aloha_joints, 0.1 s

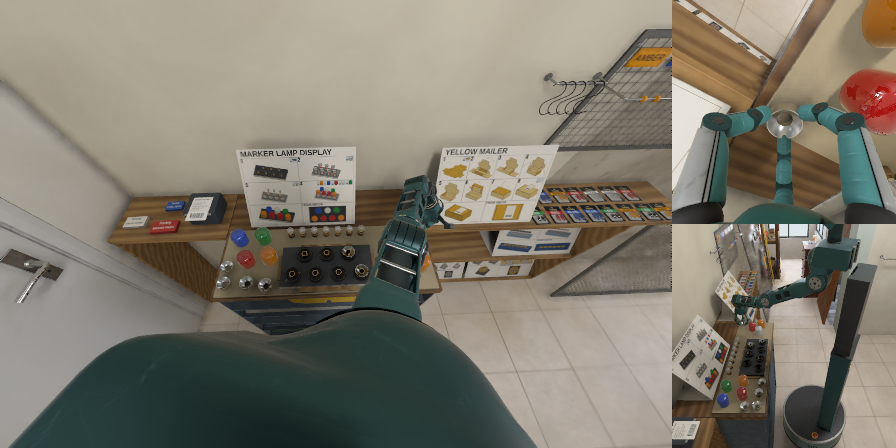R joints -1 54 29 -38 -65 -109, 667 -47 35, 0 0 -100, -52 85 0, 37, tips 0 -25 152, 24 14 152, -24 14 152. Torso joints 755. Base. Head 25 55. Camera 95 31 759, 51 25 -82, 43 -90 0
[-0.025, 0.935, 0.502, -0.661, -1.138, -1.898, 0.25, 0.000, -0.025, 0.152, 0.024, 0.014, 0.152, -0.024, 0.014, 0.152, 0.755, 0.000, 0.000, 0.000, 0.445, 0.965]

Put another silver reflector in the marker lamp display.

[-0.027, 0.895, 0.668, -0.631, -1.239, -1.978, 0.15, 0.000, -0.015, 0.148, 0.009, 0.006, 0.146, -0.009, 0.005, 0.146, 0.755, 0.000, 0.000, 0.000, 0.443, 0.965]
